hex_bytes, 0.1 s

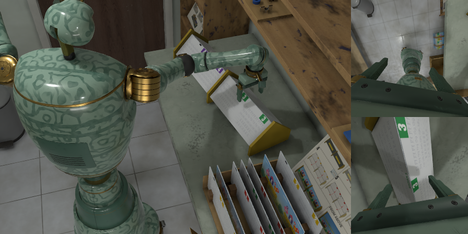R 291 1195 1193, 0 100 0, -89 1 -45, 97. L -429 962 1364, 0 100 0, 99 0 -16, 110. Base. Camera 1357, -1 74 67, 100 2 0

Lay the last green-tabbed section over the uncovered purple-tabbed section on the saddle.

81B80477A800800800000800800800800800800000800800800
